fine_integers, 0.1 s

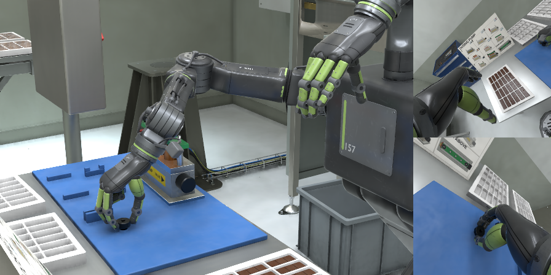R 590 -172 32, 1 0 -100, 100 -9 1, 24, tips 15 25 124, 23 64 125, 6 64 125, -10 40 58, -21 40 53. L 372 209 343, 0 0 -100, -100 0 0, 96, tips 15 12 123, 21 -106 124, 4 -106 125, -13 -107 122, -28 -104 102. Base. Camera 1031 991 625, -46 -83 -32, -87 49 -1
58996,-17249,3177,23108,21188,35,2351,1525,2537,12401,2338,6416,12527,578,6361,12476,-962,4048,5829,-2137,4006,5272,37198,20936,34279,22216,-22187,1,9600,1502,1197,12309,2112,-10565,12424,401,-10618,12530,-1256,-10691,12154,-2816,-10436,10223,0,0,0

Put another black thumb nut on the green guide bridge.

58986,-17253,3210,23109,21187,36,867,1525,3437,12201,2311,5973,12426,652,6013,12397,-963,4107,5708,-2117,4029,5202,37203,20949,34276,22217,-22188,-4,9600,1500,1196,12309,2112,-10565,12424,401,-10618,12530,-1257,-10691,12154,-2816,-10436,10223,1,2,0
